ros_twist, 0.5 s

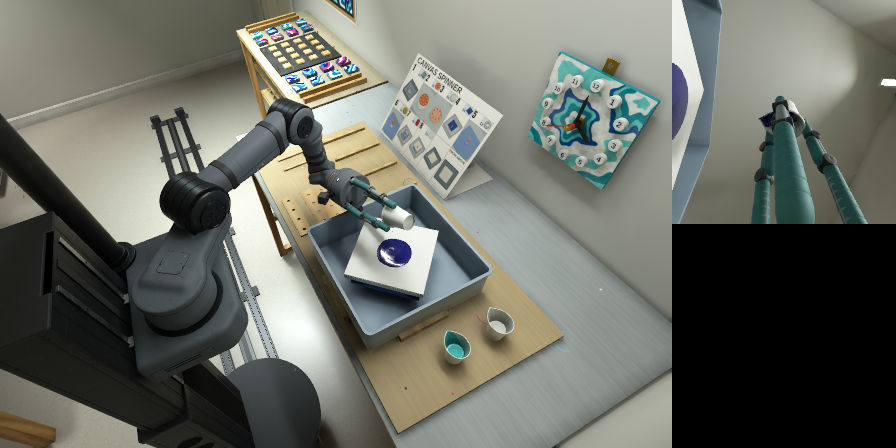R 537 16 1063, 22 -95 22, 82 30 48, 50. Base. Camera 233 -469 1737, 20 60 -77, 90 -42 -9

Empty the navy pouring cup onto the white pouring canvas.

twist: {linear: {x: 0.006, y: -0.022, z: -0.023}, angular: {x: 0.53, y: 0.12, z: 0.01}}
gripper: {position: 0.048}
cmd_vel: {linear: {x: 0.000, y: 0.000}, angular: {z: 0.000}}
